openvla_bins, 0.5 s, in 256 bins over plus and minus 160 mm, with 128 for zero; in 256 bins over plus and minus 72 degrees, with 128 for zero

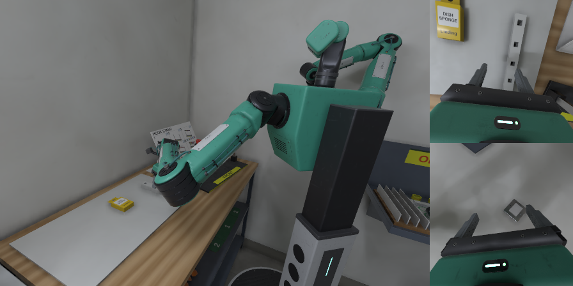R 605 -263 1139, 64 46 62, -73 62 29, 110. L -269 192 984, -32 84 44, 44 -28 85, 64. Base. Camera 608, 9 -95 -31

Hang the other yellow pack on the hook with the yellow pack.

128 128 128 128 128 128 255 46 151 90 118 131 111 148 128 128 128
